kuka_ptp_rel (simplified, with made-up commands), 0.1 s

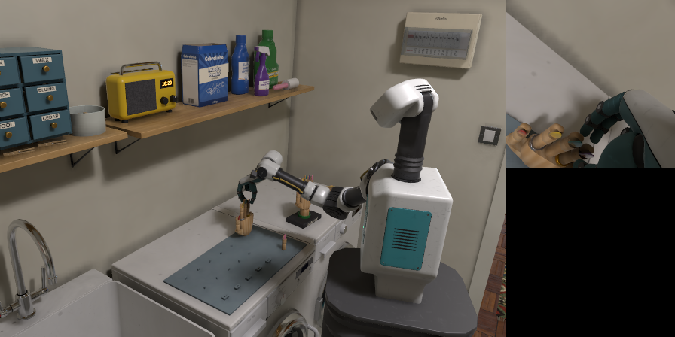R joints 27 45 81 32 -74 12, 522 -561 1020, -1 -3 -100, 94 -34 0, 26, tips 15 26 124, 24 67 125, 6 67 126, -10 41 65, -22 40 58. Torso joints 430. Base. Camera 141 981 1761, 21 -91 -35, -97 -24 3

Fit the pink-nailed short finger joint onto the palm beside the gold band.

PTP_REL {A1 0.45, A2 -0.70, A3 1.45, A4 -3.76, A5 -2.73, A6 5.12}
GRIP(29.2)
